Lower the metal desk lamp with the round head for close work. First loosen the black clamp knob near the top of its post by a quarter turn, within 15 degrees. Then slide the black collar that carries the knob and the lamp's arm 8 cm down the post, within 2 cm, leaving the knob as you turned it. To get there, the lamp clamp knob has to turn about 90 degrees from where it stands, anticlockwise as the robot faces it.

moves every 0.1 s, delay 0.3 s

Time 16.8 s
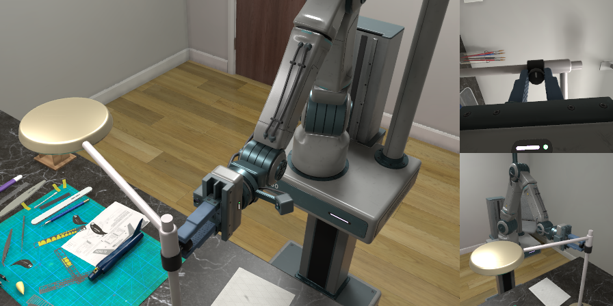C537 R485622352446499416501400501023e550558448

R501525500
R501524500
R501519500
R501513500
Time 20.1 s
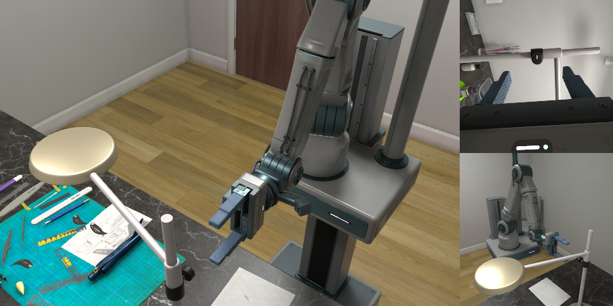C537 R496639368445500416500400500080e550559445

done
